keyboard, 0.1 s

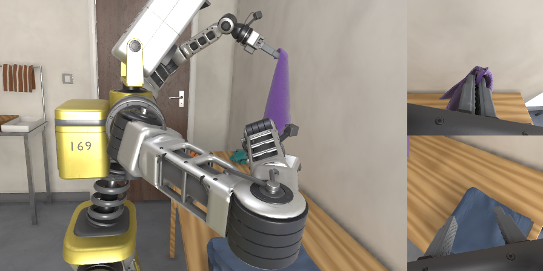R 213 300 723, 41 74 53, 79 0 -61, 60. L 262 -28 1143, 88 47 -5, -6 0 -100, 3. Base. Camera 1363, 1 24 97, 100 -5 0

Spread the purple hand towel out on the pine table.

L> x2 B 0 0 -2.0
